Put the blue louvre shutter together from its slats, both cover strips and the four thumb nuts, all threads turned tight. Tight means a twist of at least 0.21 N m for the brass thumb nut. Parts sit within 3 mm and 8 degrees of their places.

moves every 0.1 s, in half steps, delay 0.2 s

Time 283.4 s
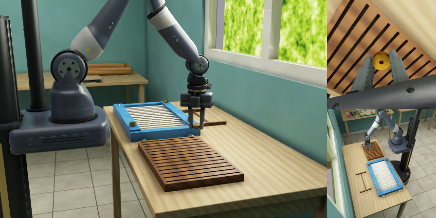C514 R528596555500600500598500479027e482467543

R430494606500420500500
R430494606500420500500
R430494604502420502500
R430496606502420502500
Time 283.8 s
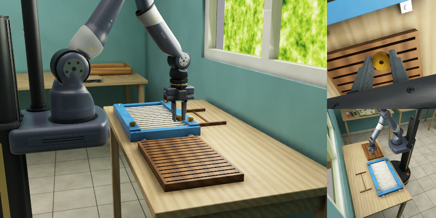C514 R512595577500600499593500537027e473465556

R430496606500420500500
R430498606500420500500
R430498606502422500500
R430498604502424502500
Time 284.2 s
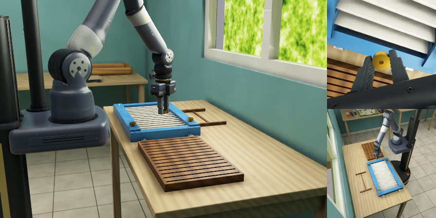C514 R497594600500600499555500583027e464464568

R430496604500424502500
R432498604500426500500
R430498606502428500500
R430498606502430502500
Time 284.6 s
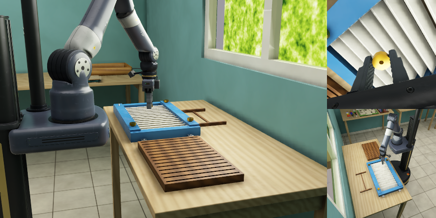C514 R484594620500600499507501600027e456467580

R432498604502430502500
R430500606502432500500
R430500604502434500500
R430500604500434500500
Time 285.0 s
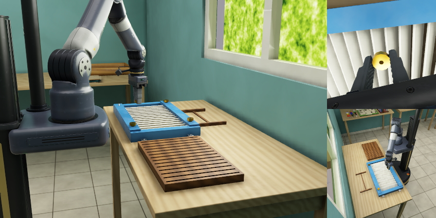C514 R467594645500600500449500586027e447473591

R431500600500438500500
R433500597502448500500
R440500587502462500500
R451500572502476502500
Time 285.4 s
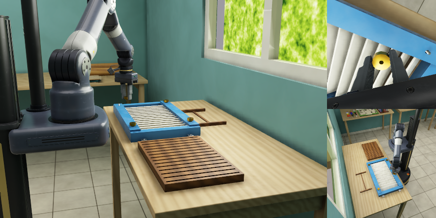C514 R453594665500600499417501556027e439484602

R462500555502488502500
R478498530500496500500
hold
R500498500
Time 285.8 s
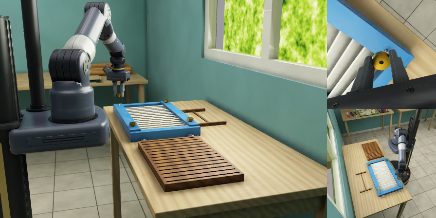C514 R440595684500600500406500533027e433495610

hold
hold
hold
hold
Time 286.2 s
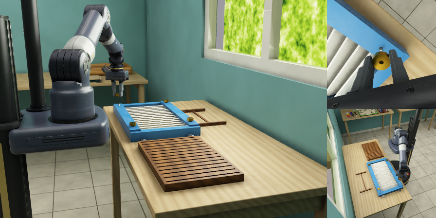C514 R439595686500600500405500533027e433497611

R502498496
R504498494
R502498496
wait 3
R502526502
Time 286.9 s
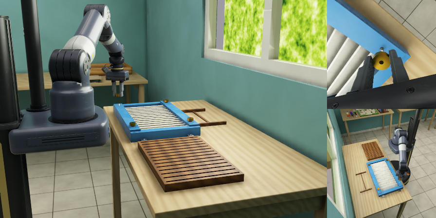C514 R440595685500600500405500533027e433496611

R502550506
R502550506
R502530502
R502516498
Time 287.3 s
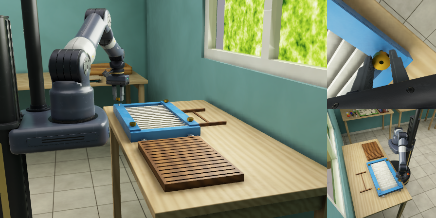C514 R440602686500600499405500533027e433500613

R500512496
R500514498
R500514498
hold
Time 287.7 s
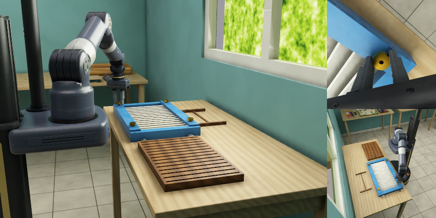C514 R440606687500600500405500533027e433503614

hold
R500506498500548500500
R500506498500598500500
R500504496500620500500
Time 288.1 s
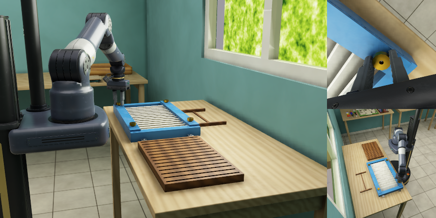C514 R440607687500600500407500536027e433504615

R500504496500622500500
R500504496500622500500
R500504496500624500500
R500504496500622500500
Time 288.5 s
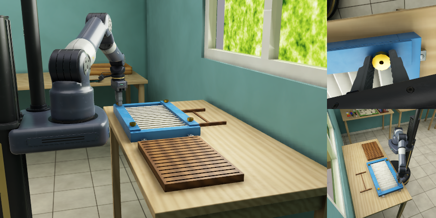C514 R440607687500600500467500594027e433504615

R500504496500620500500
R498504496500622500500
R498504496500622500500
R498504496500622500500
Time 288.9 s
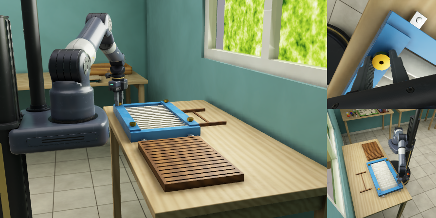C514 R440607687500600499554500584027e433504615

R498504498500622500500
R498504498500622500500
R498504498500624500500
R498504498500620500500
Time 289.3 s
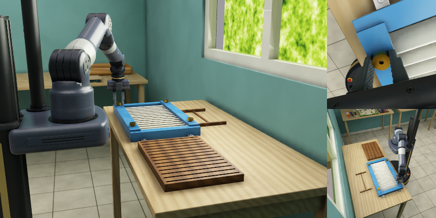C514 R440607687500600499599500511027e433505615

R498504498500620500500
R498504498500622500500
R498504498500622500500
R500504498500622500500
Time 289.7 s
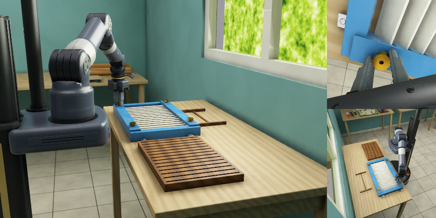C514 R440607687500600499570500429027e433505615

R500504498500622500500
R500504498500622500500
R500504498500622500500
R500504498500622500500
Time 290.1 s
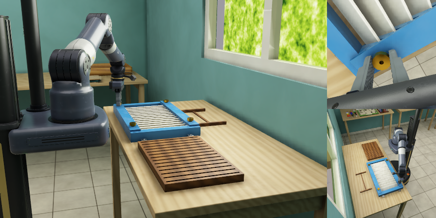C514 R440607687500600499489499401027e434505615

R500504498500622500500
R500504498500622500500
R500504498500614500510
R500504498500574500507
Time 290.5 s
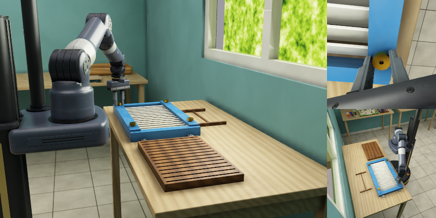C514 R440607687500600500415500447027e434505615

R500502498500528500500
hold
R500498496500492500500
R500498498500450500500
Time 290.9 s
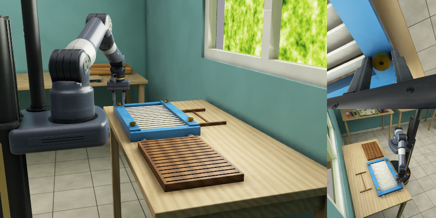C514 R440608687500600500401500488034e434505615

R500498498500406500500
R500498498500384500500
R500498498500378500500
R500498498500380500500
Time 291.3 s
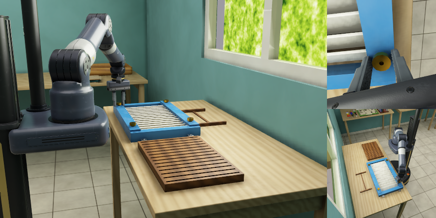C514 R440608687500600499417500444034e434505615

R500498498500380500500
R498498498500380500500
R498498498500380500500
R500498498500380500500
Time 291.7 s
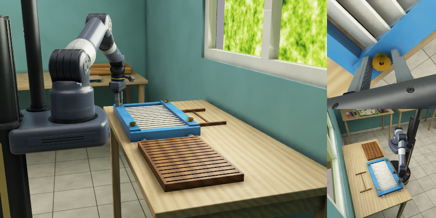C514 R440608687500600499492499400034e433505615

R502498498500380500500
R500500498500378500500
R500500498500380500500
R500498498500380500500
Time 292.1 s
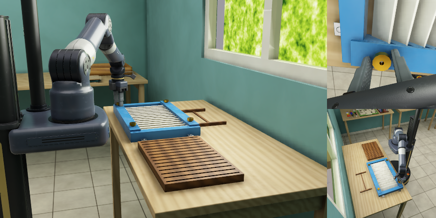C514 R440608687500600500573499431034e433505615

R500498496500378500500
R500498498500378500500
R500498498500382500500
R502498498500380500500
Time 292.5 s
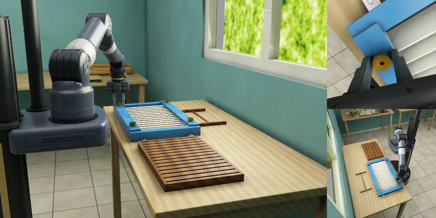C514 R440608686500600500599500514034e433505615

R502498498500378500500
R500498498500380500500
R500500498500380500500
R500500498500380500500
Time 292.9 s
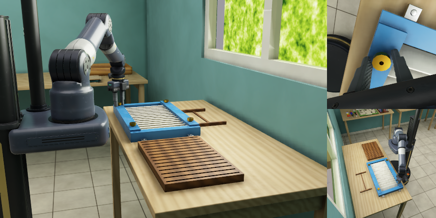C514 R440608687500600500551500586034e434505615

R500498498500378500500
R498498498500380500500
R500498498500388500483
R500498498500430500500
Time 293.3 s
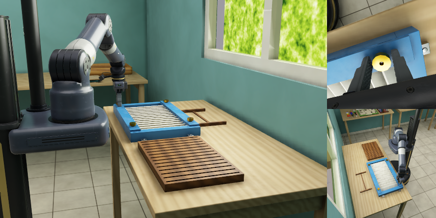C514 R440608687500600499465501594034e434505615

R500498498500474500500
hold
hold
hold
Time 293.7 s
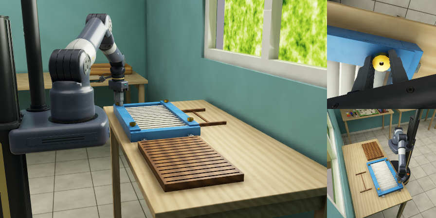C514 R440608687500600499429501570026e434505615

R500498498502550500500
R500498498502600500500
R500498498500618500500
R500498498500622500500
R500498498500622500500
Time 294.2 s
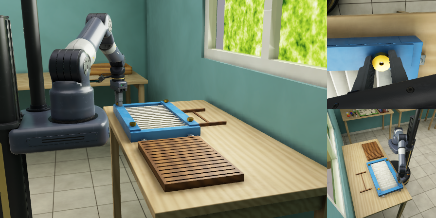C514 R440608687500600499458501591025e433505615

R500498498500622500500
R500498498500622500500
R498498498500620500500
R498498498500618500500
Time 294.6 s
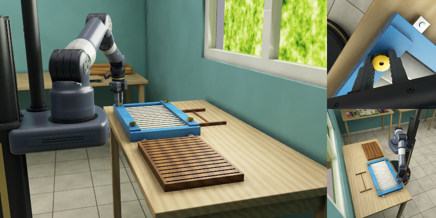C514 R440608687500600499545501590025e434505615

R498498498500620500500
R498498498500620500500
R498498498500622500500
R498498498500620500500
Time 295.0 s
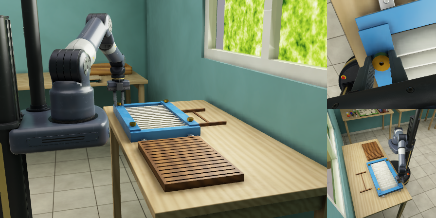C514 R440608687500600499598500521025e434505615

R498498498500622500500
R498498498500620500500
R498498498500620500500
R498498498500620500500
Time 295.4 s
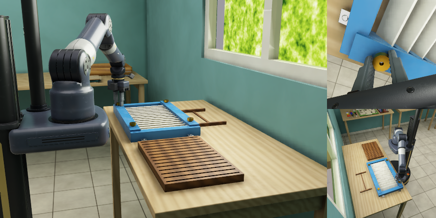C514 R440608687500600499577500436025e434505615

R498498500500620500500
R498498500500620500500
R498498500500620500500
R500498500500620500500
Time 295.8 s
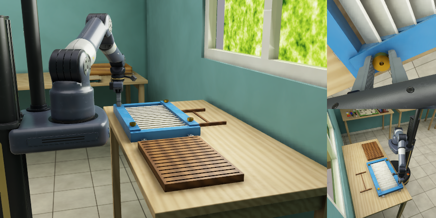C514 R440608687500600499499499400026e434505615

R500498500500622500500
R500498500500620500500
R500498498500612500510
R500498498500572500509
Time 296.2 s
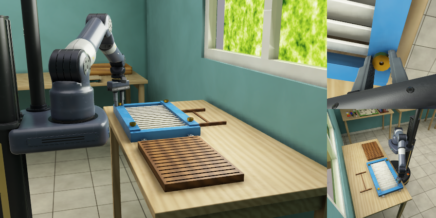C514 R440608687500600499421499438026e434505615

hold
hold
R500498498500492500500
R500498498500450500500
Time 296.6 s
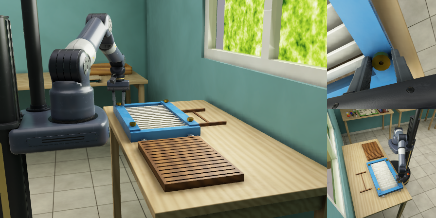C514 R440608687500600499401500488035e434505615

R500498498500406500500
R500498498500384500500
R500500498500380500500
R500500498500380500500
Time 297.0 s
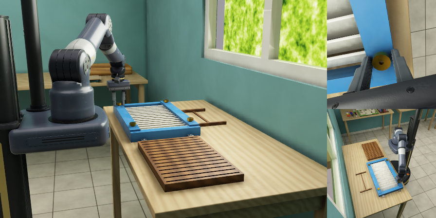C514 R440608687500600499411499454035e434505615

R500498498500378500500
R498498498500380500500
R500498498500382500500
R500498498500380500500
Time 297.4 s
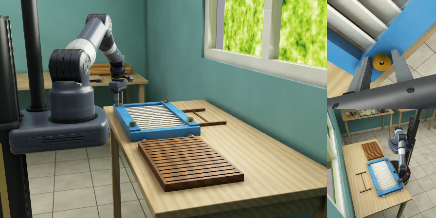C514 R440608687500600499482499402035e433505615

R500498498500378500500
R500498498500380500500
R500498498500378500500
R500498498500380500500
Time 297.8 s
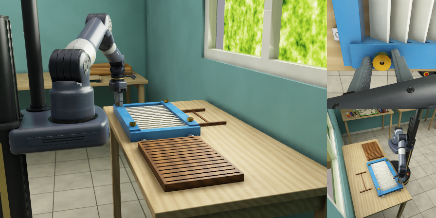C514 R440608687500600499565499424035e433505615

R500498498500380500500
R500498498500380500500
R500498498500380500500
R500498498500378500500
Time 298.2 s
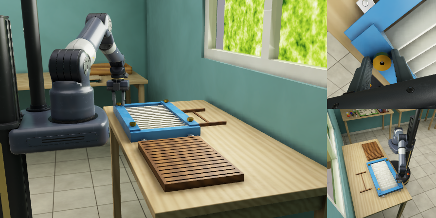C514 R440608687500600500600500503035e433505615

R500498498500380500500
R500498498500380500500
R500500498500388500483
R500500498500430500500
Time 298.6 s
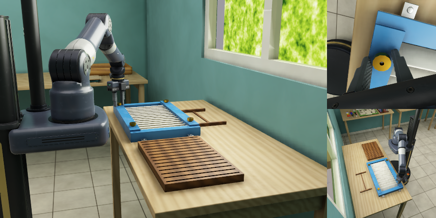C514 R440608687500600500560500580035e433505615

R502498498500474500500
hold
hold
hold
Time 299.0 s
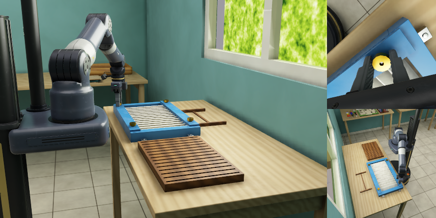C514 R440608687500600499510501599027e433505615

R500498498500550500500
R500498498500600500500
R500498498500620500500
R500498498500620500500
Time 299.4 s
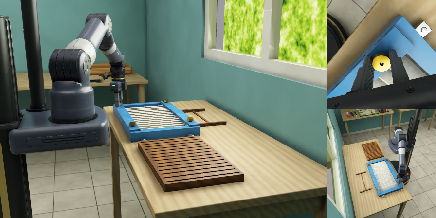C514 R440608687500600499534501594027e433505615

R500498498500622500500
R502498498500622500500
R502498498500620500500
R500498498500622500500
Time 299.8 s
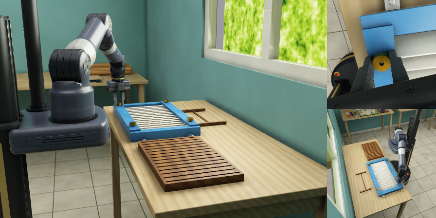C514 R440608687500600500595500532027e434505615

R500498498500620500500
R500498498500620500500
R500498498500622500500
R500498498500620500500
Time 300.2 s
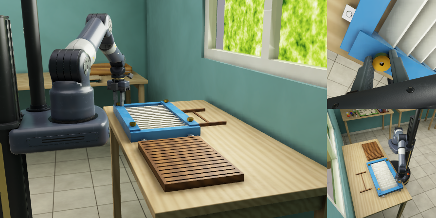C514 R440608687500600500584500446027e434505615

R500498498500620500500
R500498498500620500500
R500498498500620500500
R500498498500620500500
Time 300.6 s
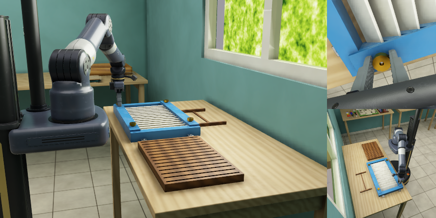C514 R441608687500600499521499402027e434505615

R500498498500622500500
R500498498500620500500
R500498498500620500500
R500498498500612500510
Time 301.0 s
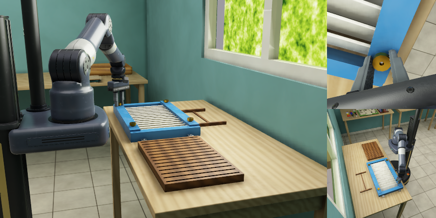C514 R440608686500600499429499430027e434505615

R500498498500572500507
R500498498500526500500
hold
R500498498500492500500
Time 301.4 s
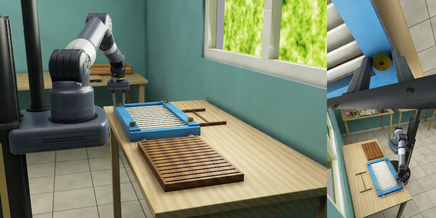C514 R440608686500600500401500487034e434505615

R500498498500454500500
R500500498500412500500
R500500498500390500500
R500498498500386500500
